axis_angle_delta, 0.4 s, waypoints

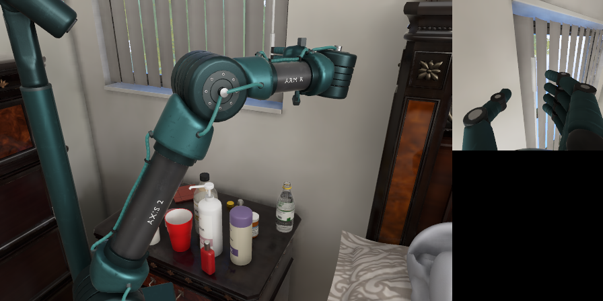R 568 423 1348, 17 98 -9, -98 17 4, 55, tips 0 -38 144, 35 36 147, 12 36 147, -12 36 147, -35 36 147. Camera 125 -502 1508, 23 88 -41, 96 -26 -2

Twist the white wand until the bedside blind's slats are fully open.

position: 0.3 2.3 0.6; rotation: 0.69 -0.45 0.57 6.5; gripper: 5.6; thumb: 0.0 0.0 0.0; index: 0.0 0.1 0.0; middle: 0.0 0.1 0.0; ring: 0.0 0.1 0.0; little: 0.0 0.1 0.0
